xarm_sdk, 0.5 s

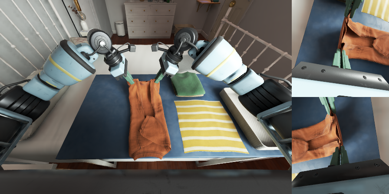R 586 -55 900, 0 42 -91, 100 6 3, 5. L 577 72 901, 6 -41 -91, -100 -8 -2, 4. Base. Head 0 52. Camera 212 0 1231, 62 0 -78, 0 -100 0
right.set_servo_cartesian([586.5, -55.2, 900.0, 178.2, -24.6, 94.4])
right.set_gripper_position(37)
left.set_servo_cartesian([577.0, 71.6, 900.9, -178.5, -24.6, -85.8])
left.set_gripper_position(29)
base.move(0.0, 0.0, 0.0)
head.move(0.0, 51.5)

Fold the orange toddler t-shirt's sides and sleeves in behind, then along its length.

right.set_servo_cartesian([519.6, -60.5, 939.0, 170.2, -24.1, 97.5])
right.set_gripper_position(42)
left.set_servo_cartesian([510.3, 65.4, 939.7, -170.5, -24.0, -89.7])
left.set_gripper_position(38)
base.move(0.1, 0.0, 0.0)
